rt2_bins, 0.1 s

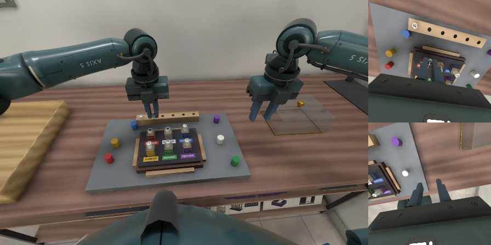R 425 -261 158, 0 0 -100, 0 -100 0, 34. L 499 51 130, 1 0 -100, 0 -100 0, 11. Base. Camera 110 -8 475, 70 -7 -71, -10 -99 0

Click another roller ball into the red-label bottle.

0 128 128 128 128 128 128 176 121 130 126 128 128 128 255 128 128 128
